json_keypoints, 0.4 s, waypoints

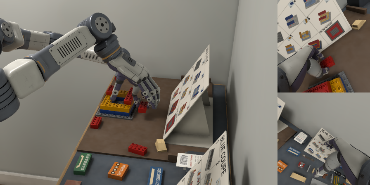R 622 -65 1223, 0 0 -100, 100 0 0, 96, tips 15 -12 123, 21 106 124, 4 106 125, -13 107 122, -28 104 102. L 574 439 927, 1 0 -100, -100 0 -1, 14, tips 15 -26 124, 16 -67 125, 6 -44 67, -10 -40 59, -21 -40 53. Base. Camera 788 -1029 1742, -14 88 -45, 99 17 2
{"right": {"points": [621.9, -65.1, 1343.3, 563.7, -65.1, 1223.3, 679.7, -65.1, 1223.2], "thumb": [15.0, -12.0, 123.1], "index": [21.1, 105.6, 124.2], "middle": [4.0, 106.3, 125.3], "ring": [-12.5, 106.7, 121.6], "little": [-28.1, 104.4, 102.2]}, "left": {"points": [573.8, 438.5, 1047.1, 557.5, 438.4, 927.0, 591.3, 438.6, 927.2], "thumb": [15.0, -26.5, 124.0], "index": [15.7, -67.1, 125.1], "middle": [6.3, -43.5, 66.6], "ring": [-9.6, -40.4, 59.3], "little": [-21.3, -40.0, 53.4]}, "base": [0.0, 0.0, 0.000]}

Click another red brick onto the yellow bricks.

{"right": {"points": [621.4, -65.4, 1343.4, 563.3, -65.4, 1223.5, 679.3, -65.3, 1223.3]}, "left": {"points": [539.8, 448.0, 1096.3, 530.2, 448.1, 976.3, 550.2, 448.0, 976.4], "thumb": [16.5, -38.0, 121.0], "index": [16.7, -54.7, 122.1], "middle": [6.3, -44.6, 63.2], "ring": [-10.6, -42.1, 56.0], "little": [-21.4, -41.3, 51.1]}, "base": [0.0, 0.1, 0.000]}
